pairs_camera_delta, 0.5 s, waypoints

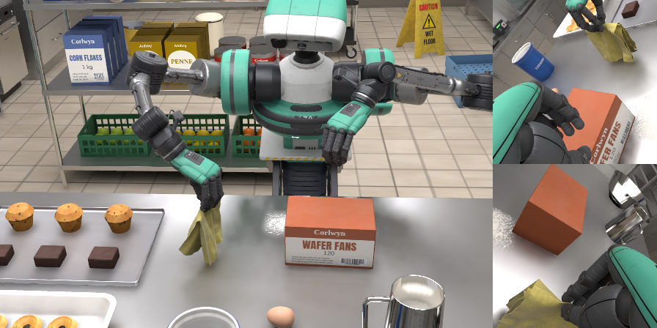R -84 85 1348, 9 88 47, 95 6 -30, 0, tips 15 37 125, 21 50 126, 4 49 125, -13 47 121, -28 49 109. L 210 -17 1409, -7 91 40, 73 -22 64, 20, tips 15 -29 124, 21 -64 125, 4 -65 126, -13 -64 122, -27 -67 109. Camera 872, -4 -88 -48

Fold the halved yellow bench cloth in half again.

R: position x=+3 y=+2 z=-29 rotation rx=-0.1 ry=+19.3 rz=+8.8 thumb thumb_x=+1 thumb_y=+15 thumb_z=-5 index index_x=-1 index_y=-7 index_z=-3 middle middle_x=+1 middle_y=-2 middle_z=-1 ring ring_x=+0 ring_y=+0 ring_z=+0 little little_x=+0 little_y=+0 little_z=+0 | L: position x=+0 y=+0 z=+0 thumb thumb_x=+0 thumb_y=+0 thumb_z=+0 middle middle_x=+0 middle_y=+0 middle_z=+0 little little_x=-1 little_y=+0 little_z=+0
